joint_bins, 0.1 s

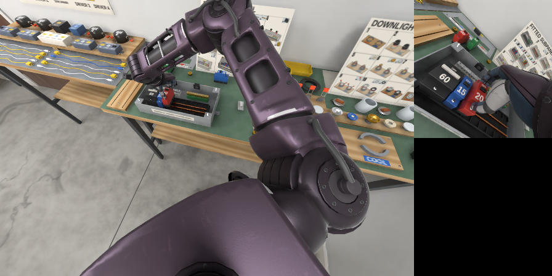R joints 105 18 -126 86 71 -74 118, 589 -112 947, 0 0 -100, 71 -71 0, 39, tips 12 12 105, 20 64 105, 5 64 105, -8 36 47, -18 35 43. Torso joints 677. Base. Camera 108 -34 1379, 41 -23 -88, -50 -87 0

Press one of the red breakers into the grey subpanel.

127 128 128 127 128 128 128 79 128 128 128 128 128 128 128 128 128 128 128 128 128 128 128 128 128 128 128
